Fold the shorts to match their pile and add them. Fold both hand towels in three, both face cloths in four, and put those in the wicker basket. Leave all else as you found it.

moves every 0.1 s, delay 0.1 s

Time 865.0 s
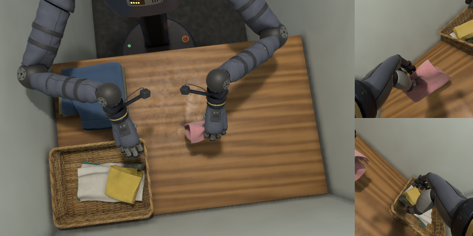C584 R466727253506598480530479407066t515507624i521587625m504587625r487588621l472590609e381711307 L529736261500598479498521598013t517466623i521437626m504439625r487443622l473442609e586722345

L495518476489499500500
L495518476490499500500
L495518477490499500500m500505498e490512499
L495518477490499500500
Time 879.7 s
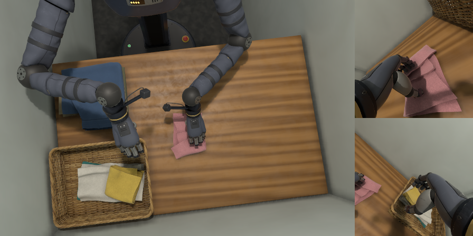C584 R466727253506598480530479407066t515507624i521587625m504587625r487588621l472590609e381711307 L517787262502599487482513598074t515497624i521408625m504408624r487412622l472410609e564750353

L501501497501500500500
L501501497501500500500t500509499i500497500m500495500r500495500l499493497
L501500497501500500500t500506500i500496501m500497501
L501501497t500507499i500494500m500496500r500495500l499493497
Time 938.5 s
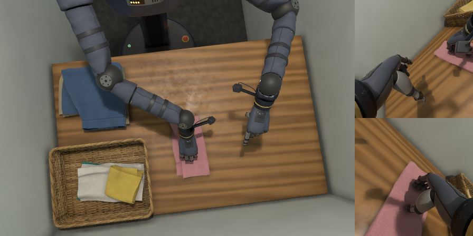C584 R517788246500600498517498402058t515510624i521583626m504583626r487584621l472586609e441724308 L568749264497598480515521597072t515513623i516395624m506457574r490460566l479461559e599723371

Rt501516499i500493499m500495499
Rt501518498i500491499m500495499l500498500
Rt501516498i500491499m500493500r500496500l500496500
R499502500499500500500t501512498i500491499m500493500r500494500l500494500
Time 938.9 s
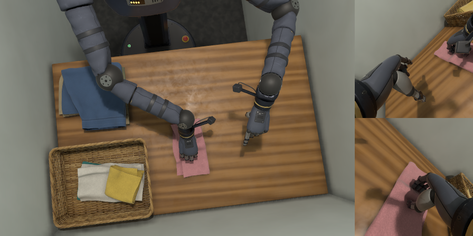C584 R517788246500600499518498402038t515525623i521577625m504579625r487578621l472580609e441724308 L568749264497598480515521597072t515513623i516395624m506457574r490460566l479461559e599723371

Rt501509498i500492499m500492499r500493500l500493500
Rt500507498i500493499m500493499r500493500l500494500
Rt500507498i500493499m500494499r500494500l500494500
Rt500505499m500495500
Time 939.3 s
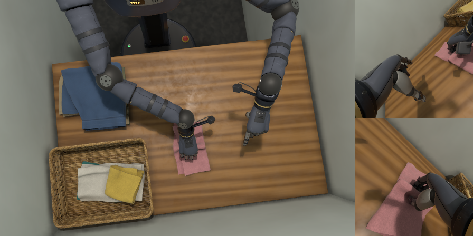C584 R517788246500600497518497402019t516535621i521568624m504570624r487570621l472572609e441724308 L568749264497598480515521597072t515513623i516395624m506457574r490460566l479461559e599723371

Rt500504499i500495499m500496500r500497500l500496500
R500501500499501500500t500504499m500496500r500497500l500497500
Rt500504500i500496500r500497500l500497500
Rt500501500i500498500r500497500l500497500
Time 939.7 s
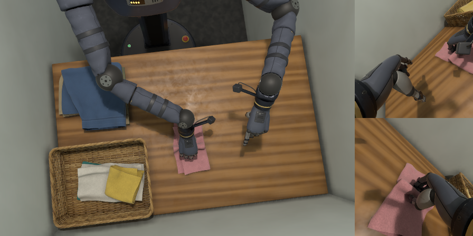C584 R517788246500600497517497401012t516538621i521565624m504566624r487566621l472568609e441724308 L568749264497598480515521597072t515513623i516395624m506457574r490460566l479461559e599723371

Rt500498502i500499501m500499501
Rt500497502r500497500l500497500
Rt499495502i500500501
Rm500499500r500497500l500497500
hold
Rt500496501
hold
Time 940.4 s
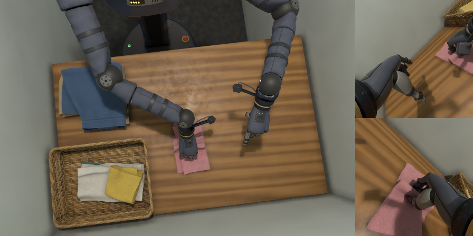C584 R517788246500600496517496401015t516534623i521564625m504564625r487560621l472562609e441724308 L568749264497598480515521597072t515513623i516395624m506457574r490460566l479461559e599723371

Ri500501500
Rt499497501
hold
Rt499497501
Rt500497501
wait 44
Ri500502501m500501501r500504500l500504500
Rt499496501i500500501m500500501l500505500
R499502501499499499500t499498501i500497500m500497500r500501500l500502500
Rt500501500i500498500m500499500r500497500l500497500
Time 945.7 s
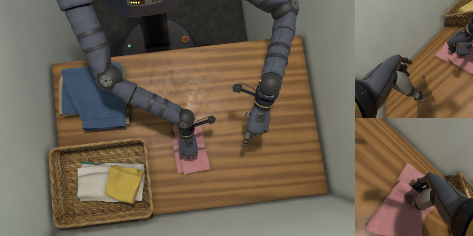C584 R517788246501600496517496401017t515533624i521565626m504565625r487564621l472566609e441724308 L568749264497598480515521597072t515513623i516395624m506457574r490460566l479461559e599723371

R500502501499500500500t501509498i500495498m500497499r500495500l500495500
Rt501515495i500492497m500496498
R500502500499500500500t501515495
hold
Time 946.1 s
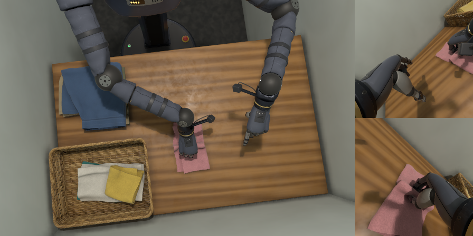C584 R517788247501600495517495402009t515538623i521561624m504562624r487559621l472561609e440724308 L568749264497598480515521597072t515513623i516395624m506457574r490460566l479461559e599723371

hold
hold
hold
Rl500499500
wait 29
R499499500
R499496500
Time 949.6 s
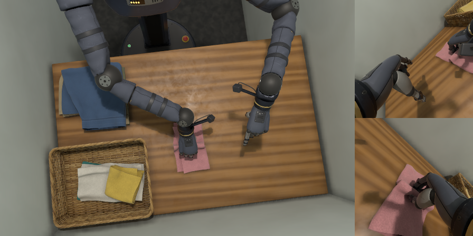C584 R517788247501600494517494402008t515538622i521561624m504562624r487559621l472560609e440725308 L568749264497598480515521597072t515513623i516395624m506457574r490460566l479461559e599723371

R500493499
R500492499
R500490500
R499488500
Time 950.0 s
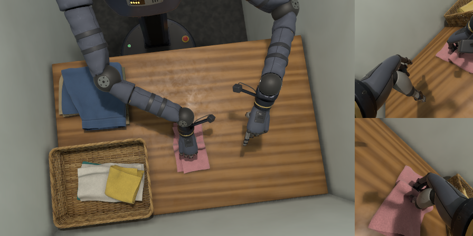C584 R517785246501600494517494402008t515539622i521561624m504562624r487559621l472560609e439724307 L568749264497598480515521597072t515513623i516395624m506457574r490460566l479461559e599723371

R500486500
R500484500
R500481500e496489494
R500479500e496484491
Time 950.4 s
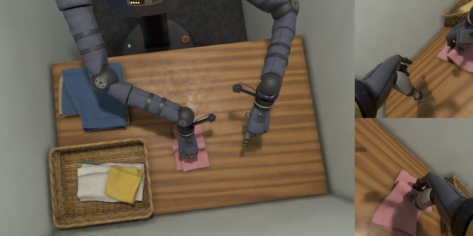C584 R517779246501600494517494402008t515539622i521561624m504562624r487559621l472560609e438722306 L568749264497598480515521597072t515513623i516395624m506457574r490460566l479461559e599723371

R500478500e496481491
R499476500e496483492
R498474500500499500500e494485493
R497473500500498500500
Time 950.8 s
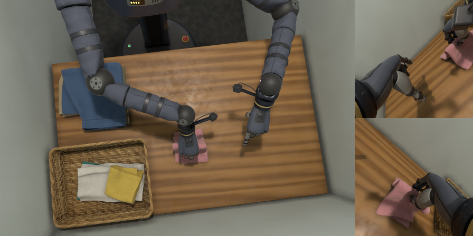C584 R516769246501600494517494402008t515539622i521561624m504562624r487559621l472560609e436715302 L568749264497598480515521597072t515513623i516395624m506457574r490460566l479461559e599723371

R496472500501498500500
R496472500501498500500
R496472500501498500500
R496473500500498500500
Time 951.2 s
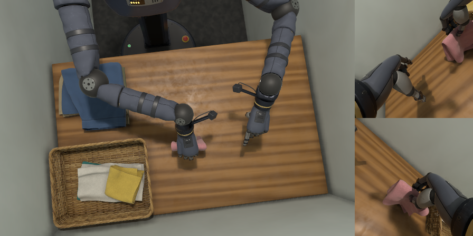C584 R515757246501600495520494402008t515539622i521561624m504562624r487559621l472560609e432710300 L568749264497598480515521597072t515513623i516395624m506457574r490460566l479461559e599723371

R496475500500498500500
R497478500500498500500
R497483500
R498487500501499500500e498489497
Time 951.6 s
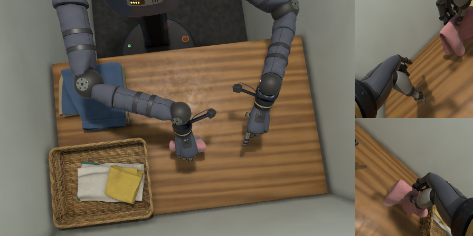C584 R513747246502600495523494403008t516539622i521561624m504562624r487559621l472560609e430705298 L568749264497598480515521597072t515513623i516395624m506457574r490460566l479461559e599723371

R499493500e499492498
hold
hold
hold
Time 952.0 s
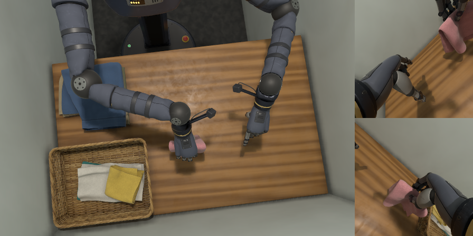C584 R513744246502600495524495403008t516539622i521561624m504562624r487559621l472560609e429702297 L568749264497598480515521597072t515513623i516395624m506457574r490460566l479461559e599723371

hold
hold
hold
hold
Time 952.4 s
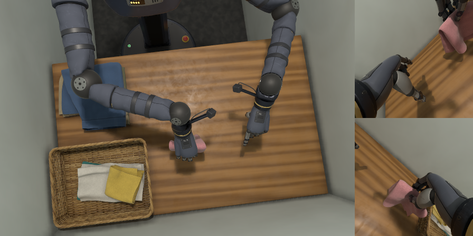C584 R513744246502600495524495403008t516539622i521561624m504562624r487559621l472560609e429702297 L568749264497598480515521597072t515513623i516395624m506457574r490460566l479461559e599723371

hold
hold
hold
hold
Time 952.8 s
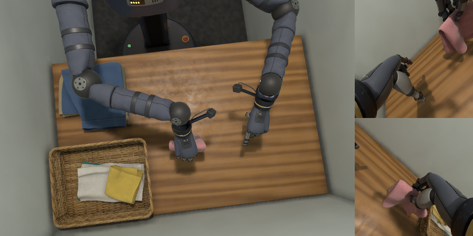C584 R513744246502600496524495403008t516539622i521561624m504562624r487559621l472560609e429702297 L568749264497598480515521597072t515513623i516395624m506457574r490460566l479461559e599723371

hold
hold
hold
hold
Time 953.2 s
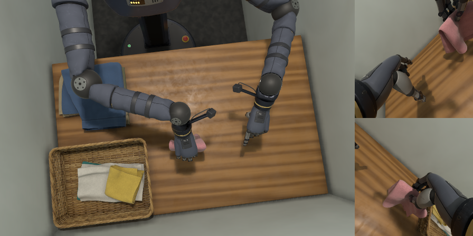C584 R513744246502600496524495403008t516539622i521561624m504562624r487559621l472560609e429702297 L568749264497598480515521597072t515513623i516395624m506457574r490460566l479461559e599723371

hold
hold
hold
hold
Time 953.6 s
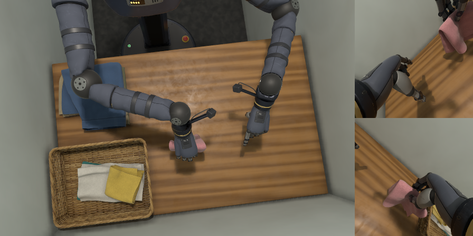C584 R513744246502600495524495403008t516539622i521561624m504562624r487559621l472560609e429702297 L568749264497598480515521597072t515513623i516395624m506457574r490460566l479461559e599723371

hold
hold
hold
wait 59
R498494500499498500500
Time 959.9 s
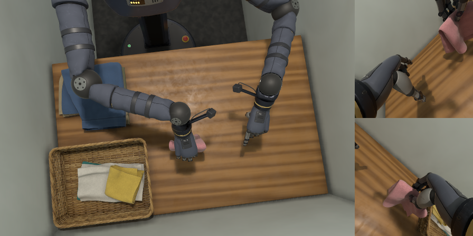C584 R513744246502600495524495403008t516539622i521561624m504562624r487559621l472560609e429702297 L568749264497598480515521597072t515513623i516395624m506457574r490460566l479461559e599723371

R495487499499496500500
R490481499499494500500
R486477499499493500500
R483477499498492499500
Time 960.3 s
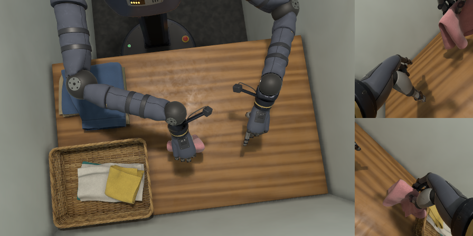C584 R510739246502600494530494405008t516539622i521561624m504562624r487559621l472560609e425701297 L568749264497598480515521597072t515513623i516395624m506457574r490460566l479461559e599723371

R480479498498491499500
R478483498499490499500
R477486498499489499500
R475488498499489499500
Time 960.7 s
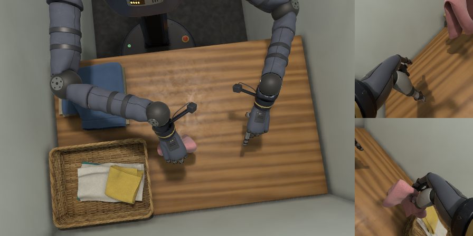C584 R502730245504600492543491410008t516539622i521561624m504562624r487559621l472560609e414698296 L568749264497598480515521597072t515513623i516395624m506457574r490460566l479461559e599723371

R473491497499489500500
R471493497499489500500e469496504
R472495498499490499500
R477496498500492499500
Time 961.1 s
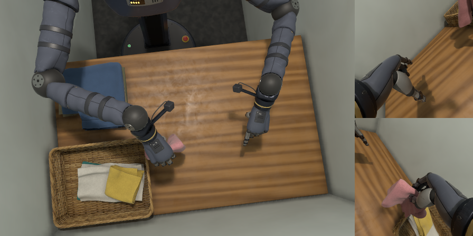C584 R490726244506599490557489418007t517539622i521562624m504561624r487559621l472560609e401697297 L568749264497598480515521597072t515513623i516395624m506457574r490460566l479461559e599723371

R484498498500494499500m500497500
R492499499 L500500500
Rr500499500
Ri500493498
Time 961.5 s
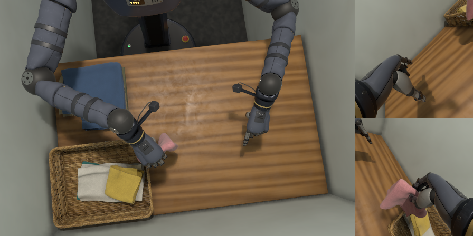C584 R484726243508599490562487423007t517539622i521562624m504561625r487559621l472560609e393698299 L568749264497598480515521597072t515513623i516395624m506457574r490460566l479461559e599723371

Rt500510497
hold
hold
Rt500511496i499492498m500497499r500499500l500499500
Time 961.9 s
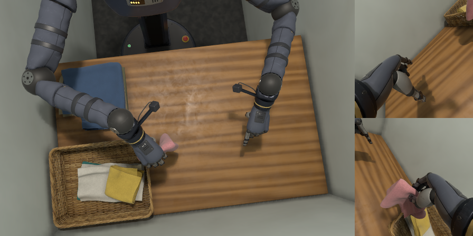C584 R484726243508599491562488423007t517539623i521562625m504561625r487558621l472560609e393698299 L568749264497598480515521597072t515513623i516395624m506457574r490460566l479461559e599723371

Re503512501
Re510527502
Re513534504
Ri500491498e517534505
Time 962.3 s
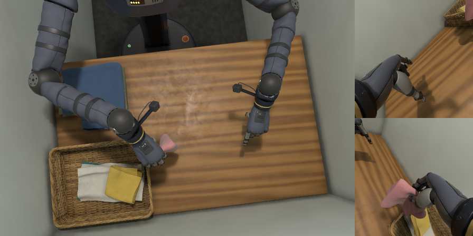C584 R484726243508599491562488423007t517539623i521562625m504561625r487557621l472559609e395703299 L568749264497598480515521597072t515513623i516395624m506457574r490460566l479461559e599723371

Re520533506
Rm501496499r500499500l500499500e523532507
Rt500512496e525530508
Re527528509
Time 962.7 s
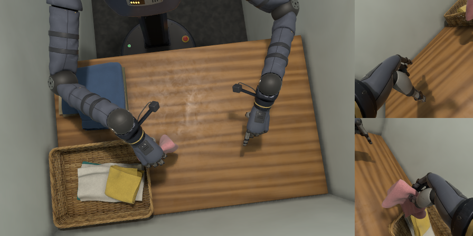C584 R484726243508599491562488423007t517539623i521561625m504560625r487557621l472559609e403717302 L568749264497598480515521597072t515513623i516395624m506457574r490460566l479461559e599723371

Rr500499500e529525510
Rt500513495i499491497m500496498l500499500e532523511
Rr500499500e533520511
Re533516512
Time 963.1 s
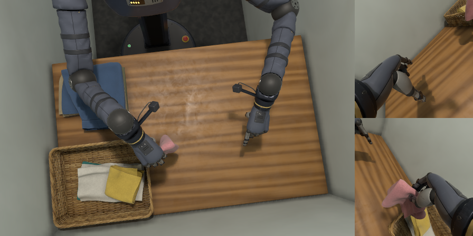C584 R484726243508599491562488423006t517539623i521561625m504560625r487556621l472558609e416729306 L568749264497598480515521597072t515513623i516395624m506457574r490460566l479461559e599723371

Re523509508
hold
hold
hold
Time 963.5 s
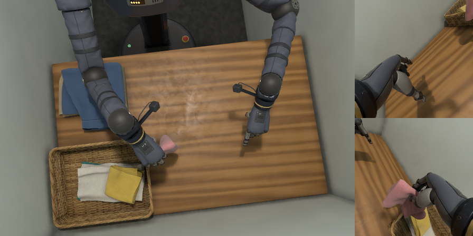C584 R484726243508599491562488422006t517539623i520561625m504560625r487555621l472557609e425733310 L568749264497598480515521597072t515513623i516395624m506457574r490460566l479461559e599723371

hold
hold
hold
hold
hold
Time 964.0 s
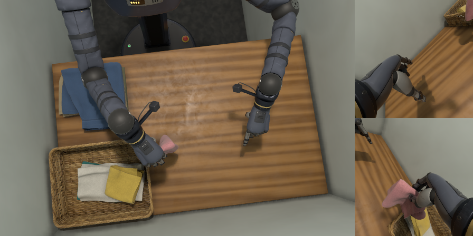C584 R484726243508599491562488422006t517539623i520561625m504560625r487555621l472557609e425733310 L568749264497598480515521597072t515513623i516395624m506457574r490460566l479461559e599723371

hold
hold
hold
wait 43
R494500499500501500500
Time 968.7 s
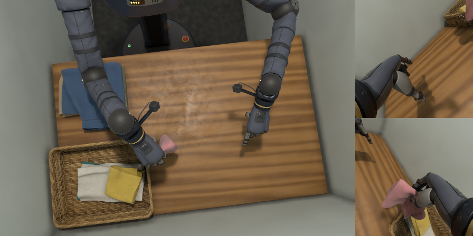C584 R484726243508599491562488422006t517539623i520561625m504560625r487555621l472557609e425733310 L568749264497598480515521597072t515513623i516395624m506457574r490460566l479461559e599723371

R487500498500503500500e488499498
R480499497500506500500e478498497
R475499496500508500500e473496496
R472499495500509500500e471496497
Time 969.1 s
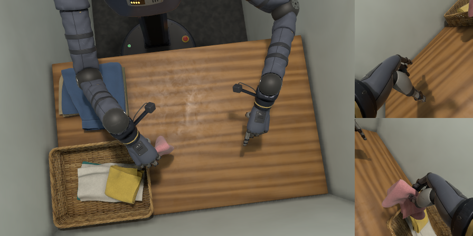C584 R478726242507599490557488419006t517539623i520561625m504560625r487555621l472557609e420733309 L568749264497598480515521597072t515513623i516395624m506457574r490460566l479461559e599723371

R472500495500509500500e471495498
R472499495500509500500e473495499
R472500496500509500500e478497501
R472500497500509500500
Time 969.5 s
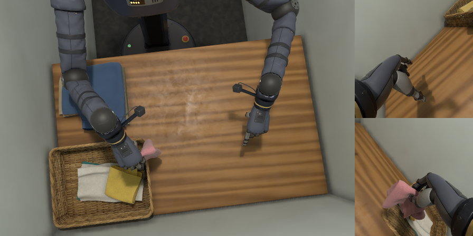C584 R466725240506599489545487412006t516539623i520561625m504560625r487555621l472557609e408731308 L568749264497598480515521597072t515513623i516395624m506457574r490460566l479461559e599723371

R472500497500509501500
R472499497500510501500
R472500497500510500500
R472500497501509500500
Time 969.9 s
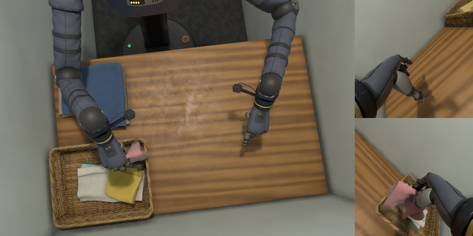C584 R454725239504599488533488406006t516539623i520561625m504560625r487555621l472557609e401732310 L568749264497598480515521597072t515513623i516395624m506457574r490460566l479461559e599723371

R472500497501508501500
R472500499500507501500
R472501500500507500500
R472501500500507500500
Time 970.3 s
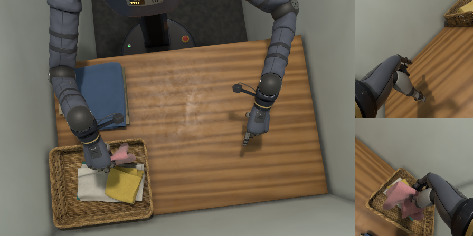C584 R442726238502599488521488403006t515539623i520561625m504560625r487555621l472557609e395732312 L568749263497598480515521597072t515513623i516395624m506457574r490460566l479461559e599723371

R472502500501507500500
R472502500501507500500
R472503500501508500500
R472504499500509501500
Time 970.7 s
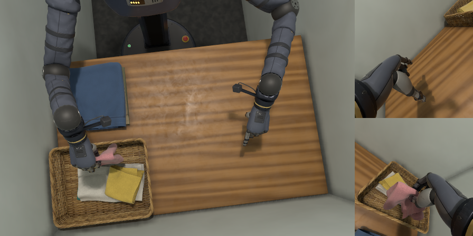C584 R429727238501599489511489401006t515539623i520561625m504560625r487555621l472557609e389733315 L568749264497598480515521597072t515513623i516395624m506457574r490460566l479461559e599723371

R473504498500509501500
R474507497502507500500
R476511496503505500500
R478516495503504500500
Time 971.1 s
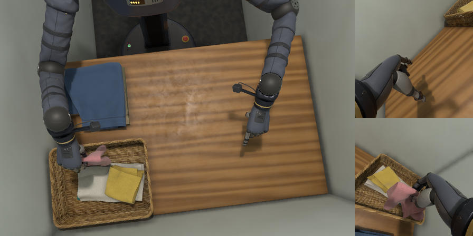C584 R418729237500600491500491400007t515539623i520561625m504560625r487555621l472557609e384734317 L568749264497598480515521597072t515513623i516395624m506457574r490460566l479461559e599723371

R481518495502504500500
R488517496502503500500i500491497
R493513498501502500500
R497508499
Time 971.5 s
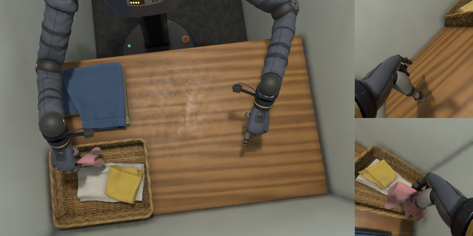C584 R411736235500600494495494400007t515539623i521561625m504560625r487555621l472557609e382735320 L568749264497598480515521597072t515513623i516395624m506457574r490460566l479461559e599723371

R499503500500501500500
hold
hold
hold
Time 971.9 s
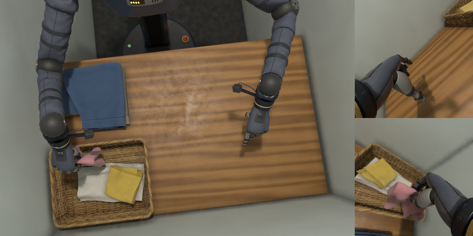C584 R411738235500600494494494400006t515539623i521561625m504560625r487555621l472557609e381736321 L568749264497598480515521597072t515513623i516395624m506457574r490460566l479461559e599723371

hold
R501499500
hold
R500499500
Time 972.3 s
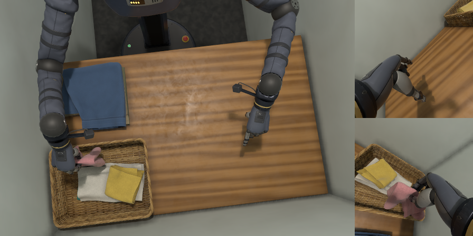C584 R411738235500600494494494400006t515539623i521561625m504560625r487555621l472557609e381736321 L568749264497598480515521597072t515513623i516395624m506457574r490460566l479461559e599723371

hold
hold
hold
hold
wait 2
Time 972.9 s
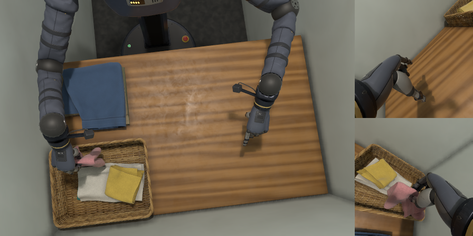C584 R411738235500600494494494400006t515539623i521561625m504560625r487555621l472557609e382736321 L568749264497598480515521597072t515513623i516395624m506457574r490460566l479461559e599723371

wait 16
R500502498
R499504495501500500500
R499507492
R499509490
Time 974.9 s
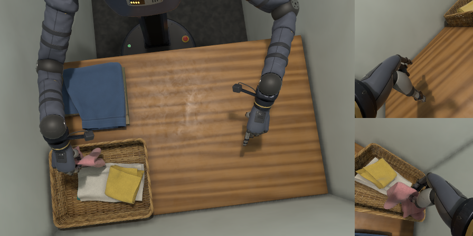C584 R410739233500600495494495400006t515539623i521561625m504560625r487555621l472557609e382736320 L568749264497598480515521597072t515513623i516395624m506457574r490460566l479461559e599723371

R498510490
R498510489501500500500
R499510489
R499510489
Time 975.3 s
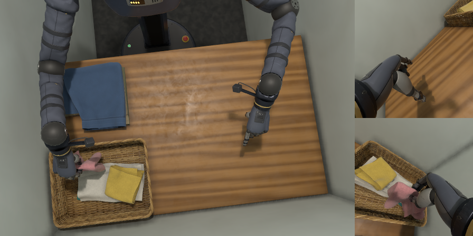C584 R410743229500600496494496400006t515539623i521561625m504560625r487555621l472557609e383735319 L568749264497598480515521597072t515513623i516395624m506457574r490460566l479461559e599723371

R498511490
R498511491
R499511491
R499510490
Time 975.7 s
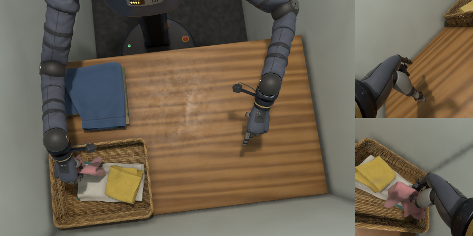C584 R409748224500600496494496400006t515539623i521561625m504560625r487555621l472557609e385735318 L568749264497598480515521597072t515513623i516395624m506457574r490460566l479461559e599723371

R499509488
R499508488
R499507487499500500500
R499507487
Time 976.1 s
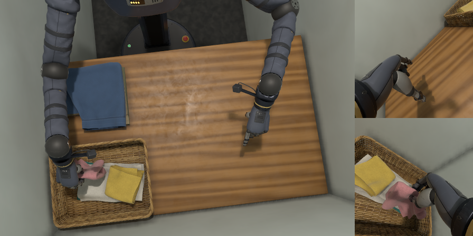C584 R409752219500600496494496400006t515539623i521561625m504560625r487555621l472557609e387734317 L568749264497598480515521597072t515513623i516395624m506457574r490460566l479461559e599723371

R499507487499500500500
R499506487
R498506487498500500500
R499508488498501500500
